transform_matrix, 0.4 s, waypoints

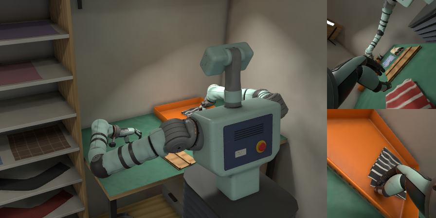R 646 -305 18, -21 1 -98, 98 -2 -21, 3, tips 13 31 104, 18 47 105, 4 47 105. L 478 206 91, 0 -48 -88, 0 88 -48, 30, tips 13 -18 105, 18 -60 106, 4 -60 105. Base. Camera -892 842 1013, 78 -44 -44, -49 -87 2
right matrix: 0.018 0.978 -0.208 0.646 1.000 -0.017 0.005 -0.305 0.002 -0.209 -0.978 0.018; gripper: 0.003; thumb: 0.013 0.031 0.104; index: 0.018 0.047 0.105; middle: 0.004 0.047 0.105
left matrix: -1.000 0.002 -0.002 0.478 0.003 0.880 -0.475 0.206 0.001 -0.475 -0.880 0.091; gripper: 0.030; thumb: 0.013 -0.018 0.105; index: 0.018 -0.060 0.106; middle: 0.004 -0.060 0.105
base: 0.000 0.000 0.000

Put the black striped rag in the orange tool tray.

right matrix: 0.018 0.978 -0.209 0.647 1.000 -0.017 0.005 -0.298 0.002 -0.209 -0.978 0.016; gripper: 0.005; index: 0.018 0.048 0.105; middle: 0.003 0.048 0.106
left matrix: -1.000 0.002 -0.002 0.478 0.003 0.879 -0.476 0.206 0.001 -0.476 -0.879 0.091; middle: 0.004 -0.061 0.106
